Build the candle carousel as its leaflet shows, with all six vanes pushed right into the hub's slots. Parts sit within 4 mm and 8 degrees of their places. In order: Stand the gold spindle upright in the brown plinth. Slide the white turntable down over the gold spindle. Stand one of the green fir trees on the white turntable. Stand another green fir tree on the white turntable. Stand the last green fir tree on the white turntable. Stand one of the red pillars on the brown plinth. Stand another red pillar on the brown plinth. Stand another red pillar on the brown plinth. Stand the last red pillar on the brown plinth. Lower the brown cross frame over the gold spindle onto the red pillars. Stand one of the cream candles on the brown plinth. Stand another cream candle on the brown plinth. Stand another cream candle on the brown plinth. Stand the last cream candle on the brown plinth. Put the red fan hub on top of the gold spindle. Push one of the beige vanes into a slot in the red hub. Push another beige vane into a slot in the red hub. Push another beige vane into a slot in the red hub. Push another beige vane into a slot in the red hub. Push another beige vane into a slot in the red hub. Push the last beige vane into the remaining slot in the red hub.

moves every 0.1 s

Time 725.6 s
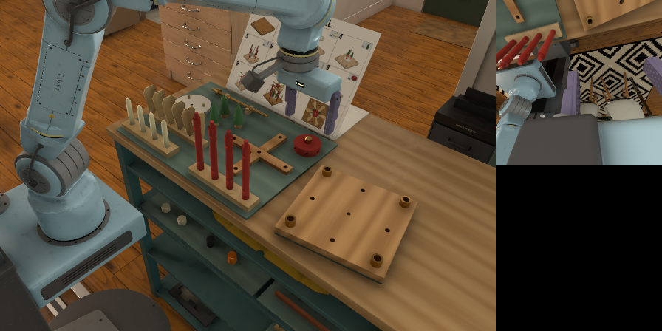C540 R522606412500600500574500433072e441554413

hold
R500498500
R500492500e500492500
R500485500e500484500
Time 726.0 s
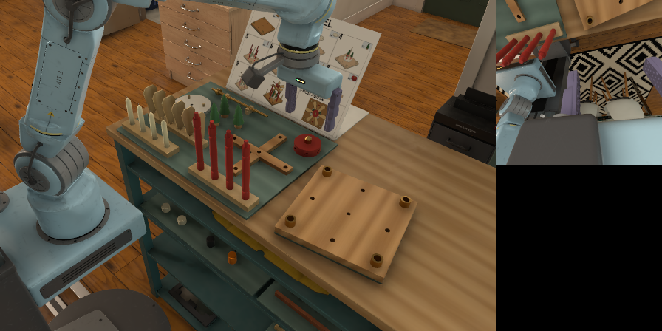C540 R522603412500600500574500433072e441553413

R500479500e500480500
R500474500e500479500
R500474500e500479500
R500479500e500479500
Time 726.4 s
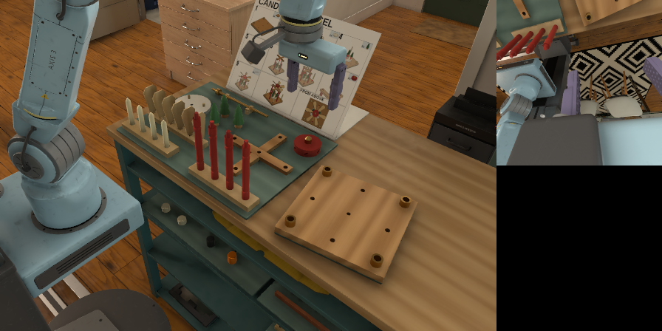C540 R522593412501600500574500433072e441544413

R500480500e500479500
R500480500e500479500
R500481500e500480500
R500480500e500480500
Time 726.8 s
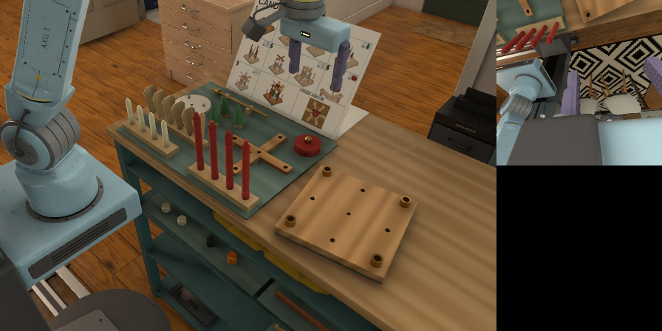C540 R522584412500600500574500433072e441534413

R500481500e500480500
R500483500e500480500
R500488500e500482500
Re500490500
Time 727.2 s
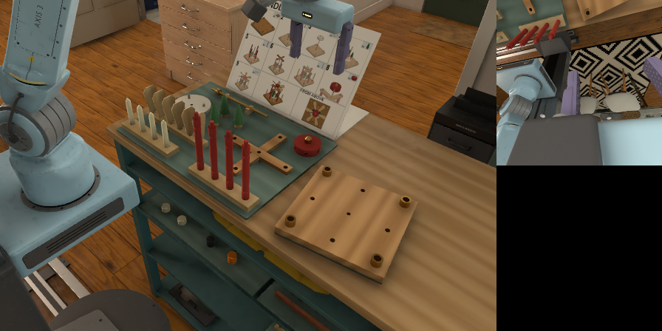C540 R522577412500600500574500433072e441526413

hold
hold
hold
hold
B500496494
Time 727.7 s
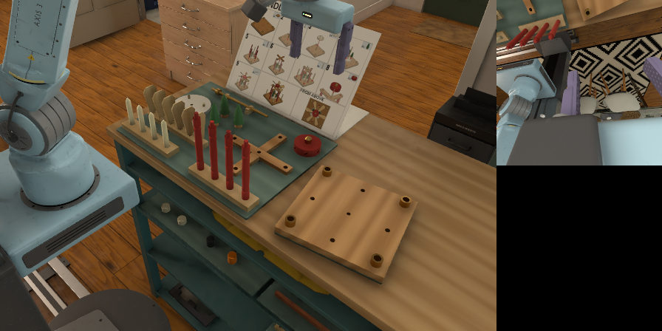C540 R522578412500600500574500433072e441525413

B500487479
B500475462
B501467450
B502465447
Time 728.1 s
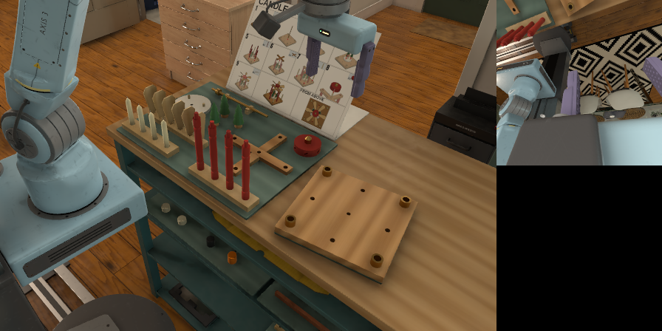C540 R529578392500600500567500426072e447525402

B503470454
B503480469
B501493488
hold
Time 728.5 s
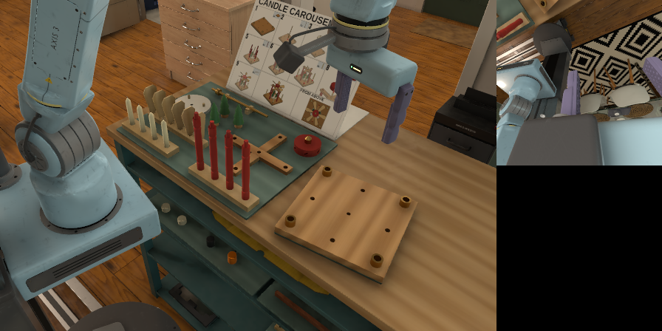C540 R534578372500600501559500419072e454526390

hold
hold
hold
hold
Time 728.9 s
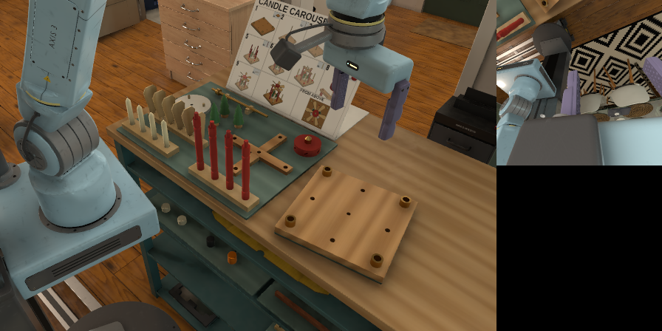C540 R533578373500600500559500420072e453525391

R498505508501497500460
R495510517501494500460
R492516528502491500460
R490521538503488500463
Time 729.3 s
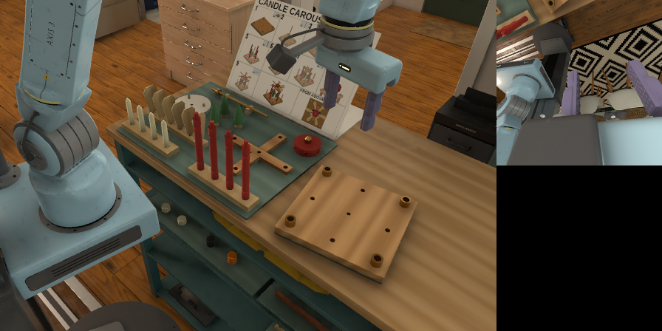C540 R531582380500600502566502425048e451524393

R489523543504486500500
R488524546504484500500
R488524546504484499500
R488524546504484499500
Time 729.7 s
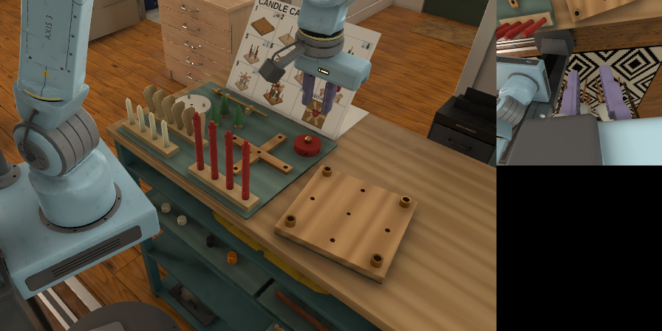C540 R526593400500600508581505442024e448522397

R488524545505484500500
R488524545505484500500
R488524544504484500500
R487525546504483500500
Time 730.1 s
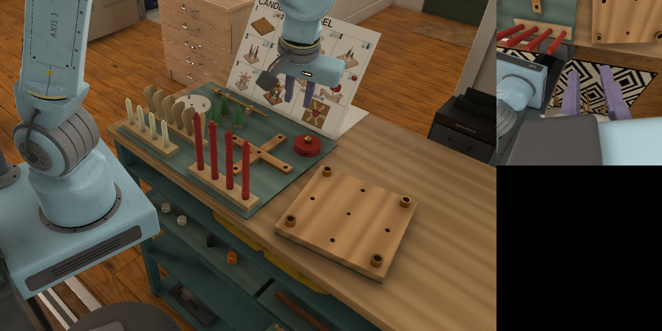C540 R522602417497599513592508462024e448522401

R488525546505483500500
R488525545505483499500
R487525544504484499500
R487525544504484500500e519508504
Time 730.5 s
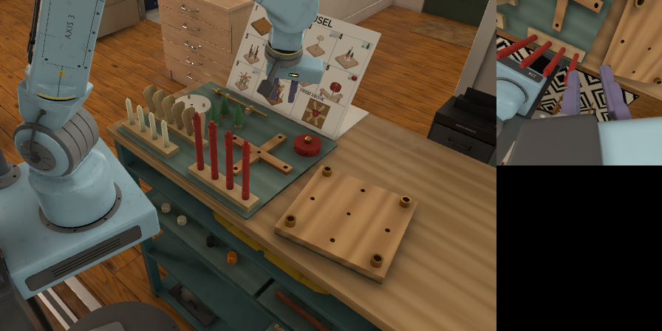C540 R516614440493598519599509490024e454524404

R488526545505484500500e523510504
R488526544505484500500e524512508
R488525545504484500500e525513511
R488525545504484499500
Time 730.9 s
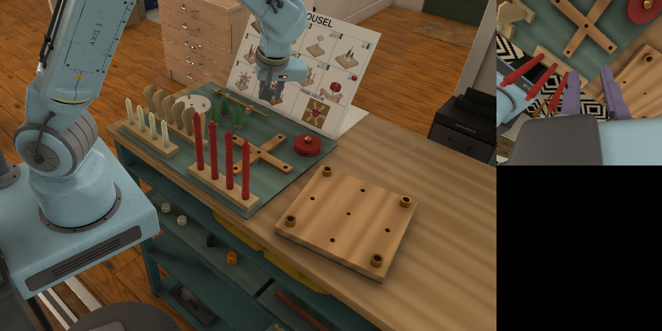C540 R510626460488597523598509516024e465529407

R488525544504485499500
R487525545504485500500
R488525546504486500500
R489525545504486500500
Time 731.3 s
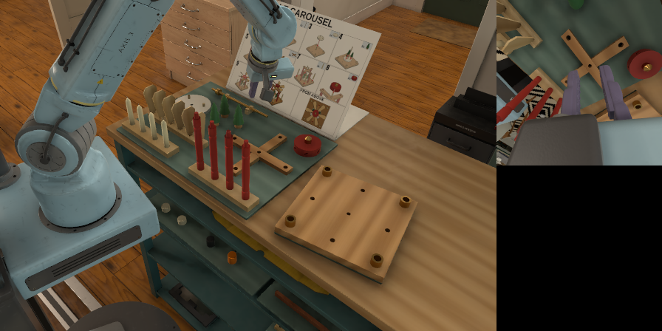C540 R505637480483595525592507538024e476537416

R488524544504487499500
R488525544504487499500
R487525544503487500500
R488524544503488500500
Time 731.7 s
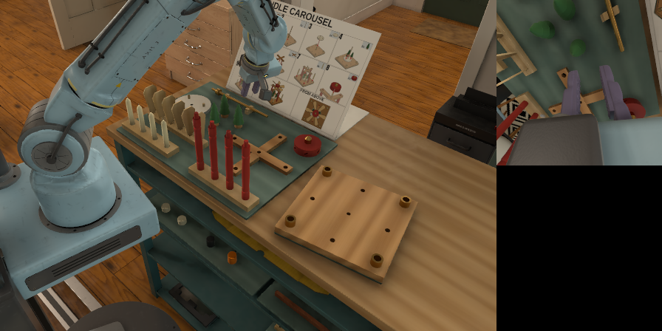C540 R500648499478594526582504557024e486548428

R488525545503489499500
R488525544503489499500
R489525541503490500500
R489523536503492500500
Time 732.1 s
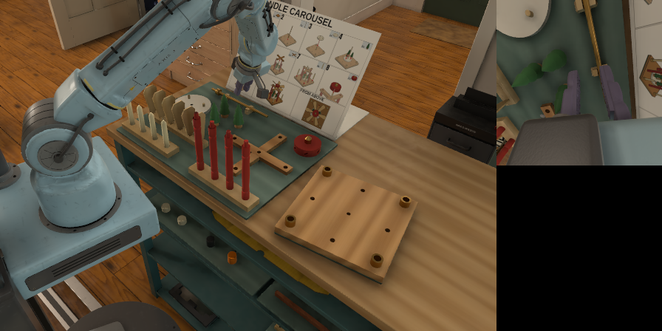C540 R495659519473593525572501570024e491561444

R492518525502495500500
R494512515501497500500
R498507506
hold
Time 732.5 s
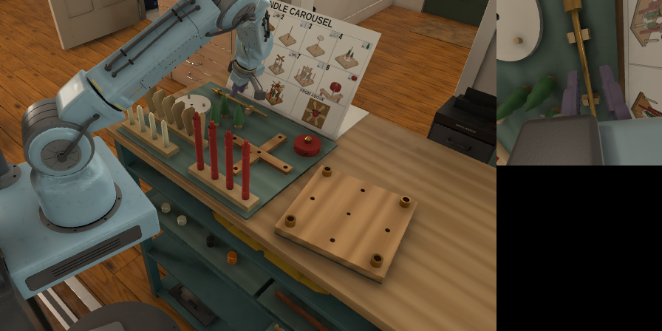C540 R492665526472593525568500574024e492568451

hold
R500499500
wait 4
R499500500
hold
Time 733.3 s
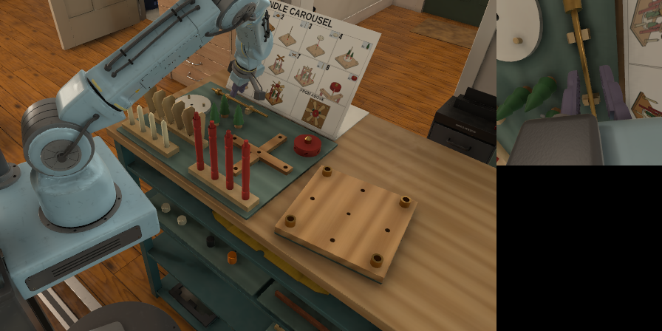C540 R492665526472593526568500573024e492567450

hold
hold
R498505502
R496511504
R495516505
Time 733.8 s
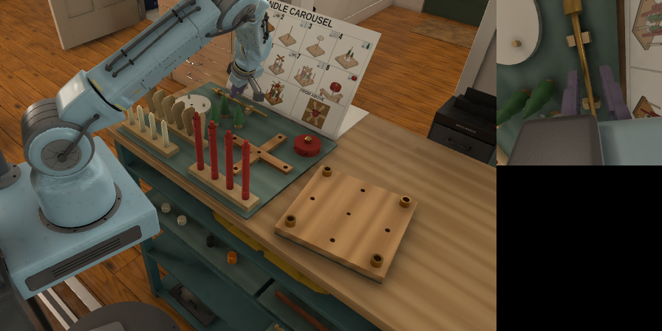C540 R491666527472593526568500573024e492569452

R495516504
R497513504
R499509504
R500504503
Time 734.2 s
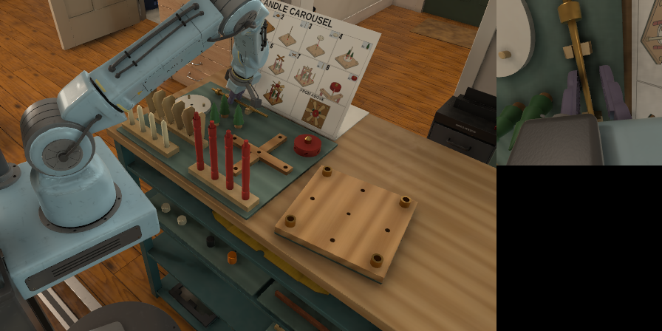C540 R490673529472593526568500573024e493573455

R500501501501499499500
hold
R500500500500500500476
hold
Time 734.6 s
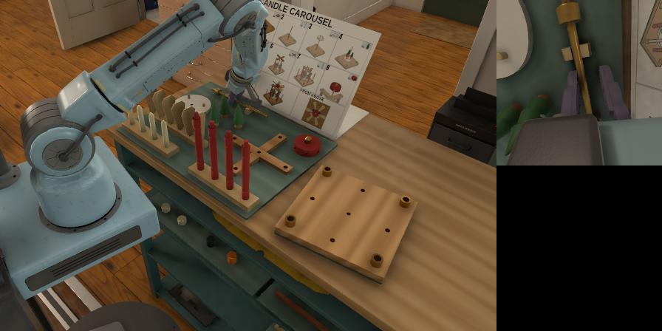C540 R490673529473593526567499574023e493573455

hold
hold
hold
hold
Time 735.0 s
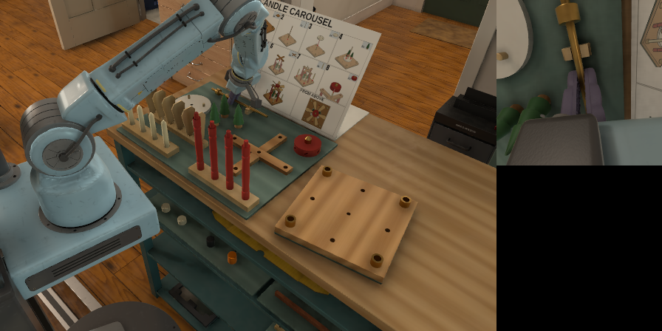C540 R490673529472593526567499574006e493573455

R500496500
R500489500
R500482500
R500479500
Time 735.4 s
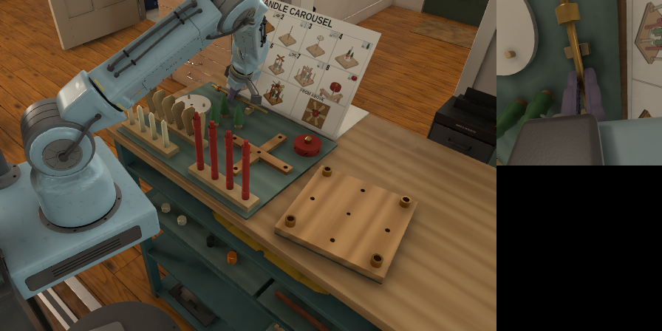C540 R490669529473593526567499574006e492570454

R500480500
R500485500
R500490500
hold
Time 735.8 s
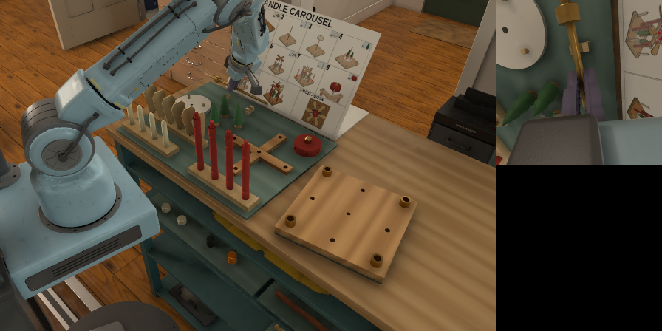C540 R490662529473593526567499574006e490566452

hold
hold
hold
R507499493498500498500
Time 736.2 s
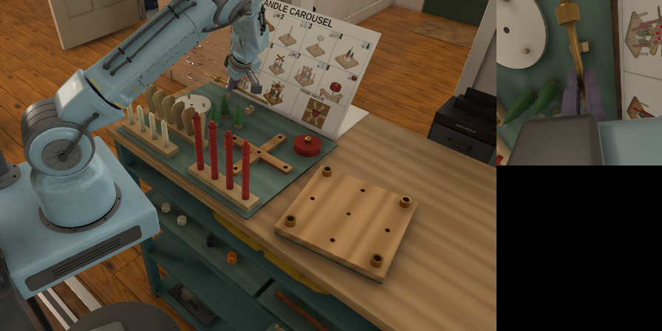C540 R490662529473593525567500574006e490566452

R515497485495500495500
R523495474492501492500
R530493465490501489500
R534491459488501488500
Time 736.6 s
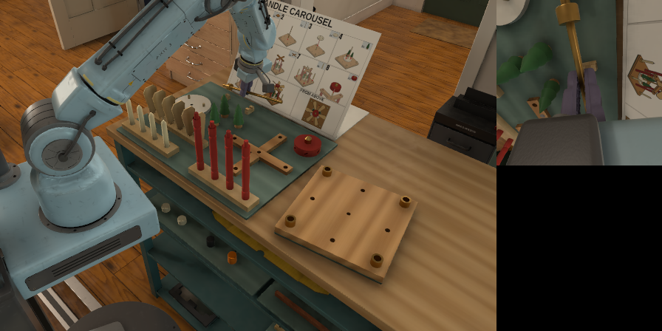C540 R501660516486598514568500573006e487560450

R534489457487500487500
R532487456487500487500
R530486455487501487500
R530486453487501487500
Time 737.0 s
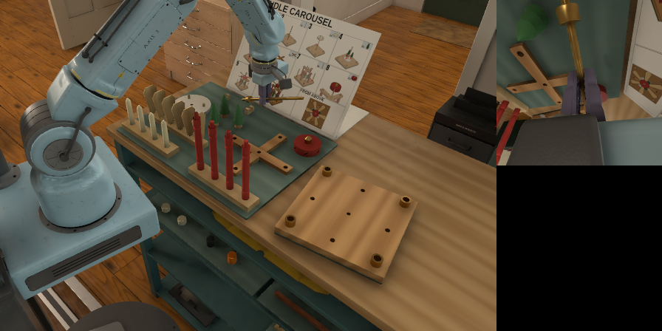C540 R513655499502600497569501572006e480551448

R528486452487501487500
R526487451487501487500
R525488451487500486500
R525489450486500486500
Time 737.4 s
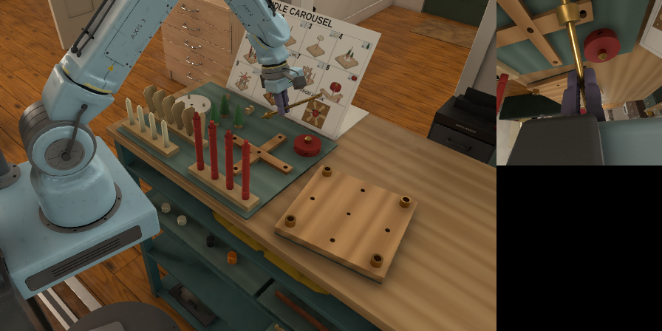C540 R526649475524594475570501571006e474544446

R525490449486501487500
R524492450487501487500
R524493449487500486500
R524494449486500486500
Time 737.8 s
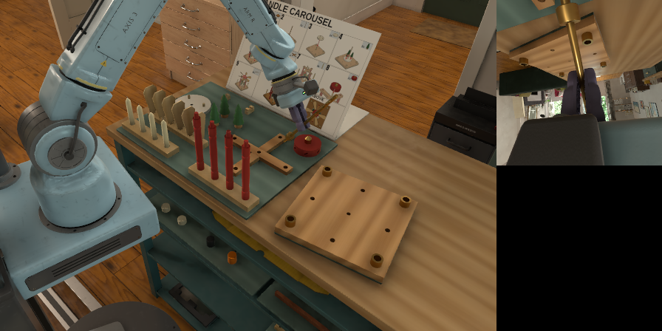C540 R536646455539583460571501570006e470542447

R525495450486501487500
R525497450487501487500
R525497450487501486500e509512509
R525498451487500486500
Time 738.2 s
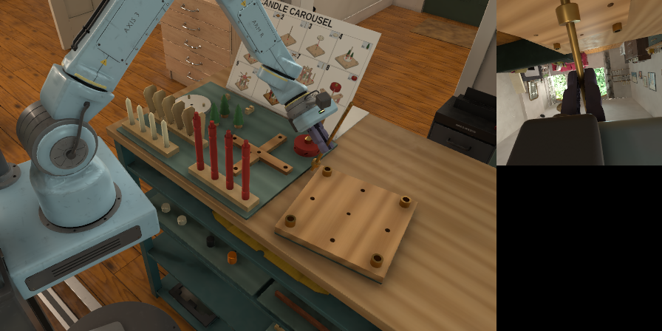C540 R546644433553564444573500569006e472546451

R525500453487500487500
R524503455488501488500
R522505460489501489500
R516507472492500492500
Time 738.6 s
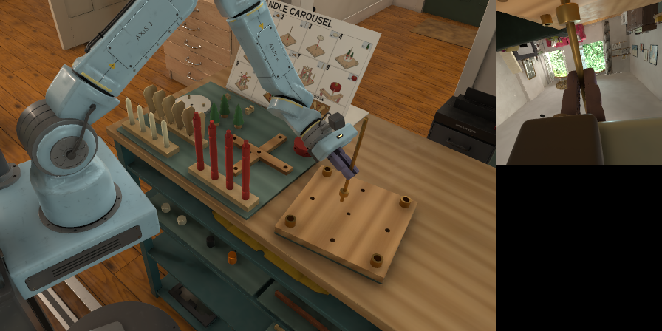C540 R558645412562541433574499568006e480556455

R509508484495499495500
R504506493
hold
hold
hold
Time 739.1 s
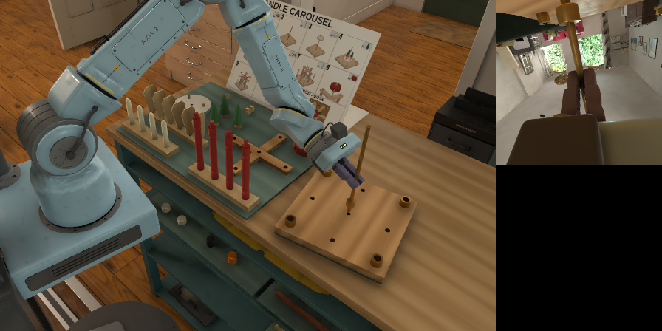C540 R559647409564537432573499568006e484560456

hold
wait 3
R502502501
R502504502
R501505501
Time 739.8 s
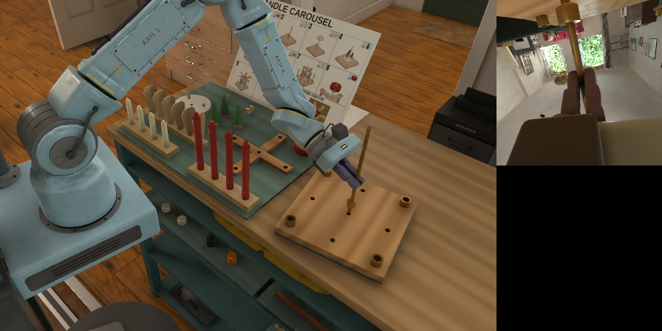C540 R560649410564537432573499568006e484561456

R500506500
R500508500
R500509500
R500510500
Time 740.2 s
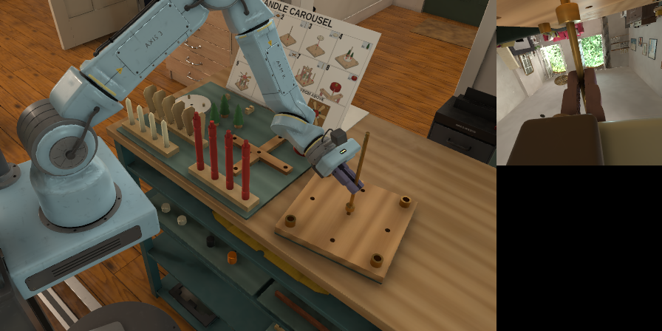C540 R560652410564537432573499568006e485564457

R500510500
R500506500
hold
hold
hold
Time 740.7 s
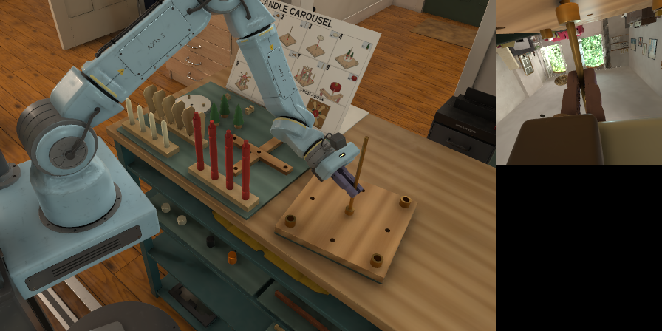C540 R560654410564537432573499568006e487566458

R500500500500501501510
hold
R500500500500500500500
hold
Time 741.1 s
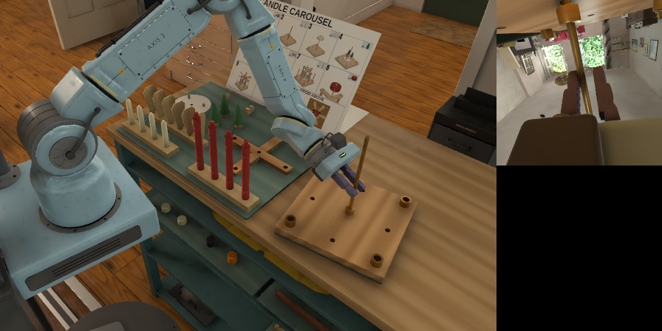C540 R560654410563537432574499568017e487566458

R499499501
R492495506
R485492513500500500505
R480492519501500500500
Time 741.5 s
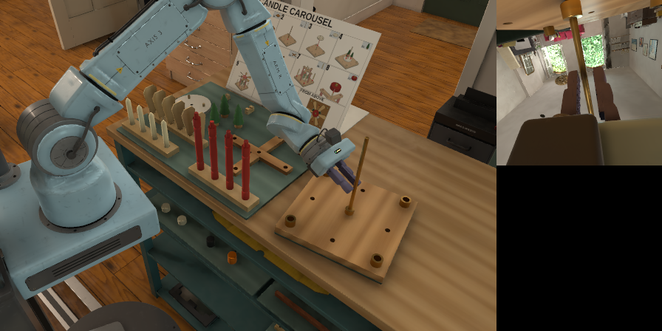C540 R556652412563537432573499568018e484563459

R478494523504501502500
R474497530508502505500
R469501535512503507500
R466503538514504508500
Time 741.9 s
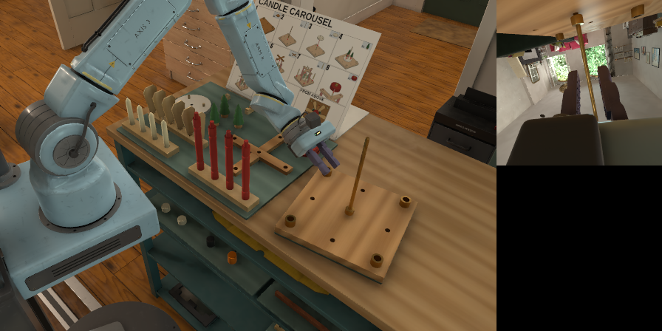C540 R545651425559549436575496566022e475555460

R464503539515505509500
R464503540515505510500
R463503541515504510500
R463502541515504509500e489483485
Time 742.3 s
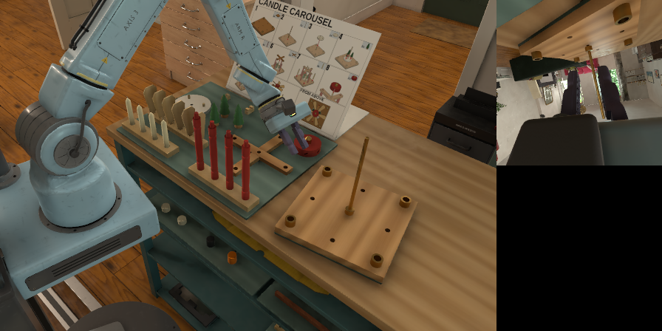C540 R529652443547570446580493560022e468545456

R463501540515505509500e492485485
R463501540516505510500
R463501541515505510500
R463500541515504509500
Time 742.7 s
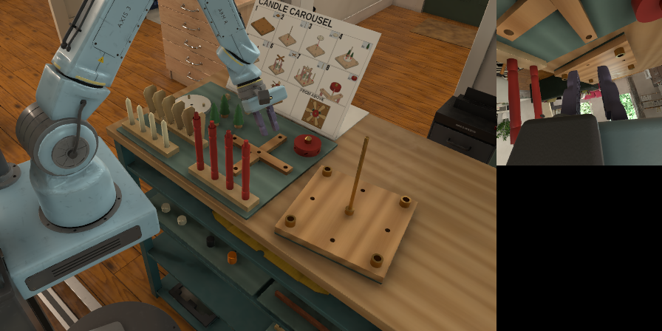C540 R514652459535584459584491553022e464540451

R463500541515504509500
R462499541515505510500
R463500543515505510500
R464501543515505509500
